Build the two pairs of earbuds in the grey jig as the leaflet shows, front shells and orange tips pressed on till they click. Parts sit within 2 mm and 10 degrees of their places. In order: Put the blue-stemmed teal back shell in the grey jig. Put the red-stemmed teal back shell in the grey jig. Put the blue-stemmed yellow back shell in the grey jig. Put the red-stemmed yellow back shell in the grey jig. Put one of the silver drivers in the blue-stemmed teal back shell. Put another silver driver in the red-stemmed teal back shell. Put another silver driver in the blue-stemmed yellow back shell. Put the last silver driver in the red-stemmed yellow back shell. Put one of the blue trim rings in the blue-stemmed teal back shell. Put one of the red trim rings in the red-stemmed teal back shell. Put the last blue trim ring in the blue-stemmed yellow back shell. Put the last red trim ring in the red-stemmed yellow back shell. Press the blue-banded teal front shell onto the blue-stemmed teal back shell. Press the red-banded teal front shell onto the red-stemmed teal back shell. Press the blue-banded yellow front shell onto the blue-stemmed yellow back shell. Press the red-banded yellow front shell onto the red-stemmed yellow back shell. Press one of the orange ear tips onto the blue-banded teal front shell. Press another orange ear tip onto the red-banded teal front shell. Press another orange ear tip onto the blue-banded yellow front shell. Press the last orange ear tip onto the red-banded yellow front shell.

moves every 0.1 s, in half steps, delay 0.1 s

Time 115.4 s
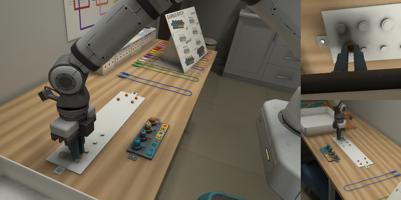C531 R464612354500600500536500593005e533492362

hold
hold
R502490501
R502476501
R512458509
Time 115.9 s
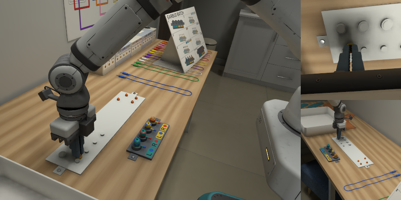C531 R464611354500600500536500593004e534492362

R529444524
R549446544
R567466559
R577486568502500499500
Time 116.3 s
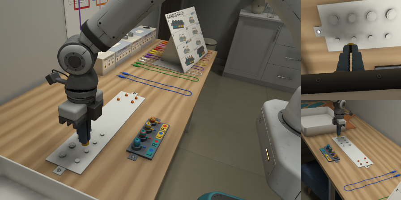C531 R470601359500600499536501593004e540482365

R581496571
R581498571
R581500571
R579500570
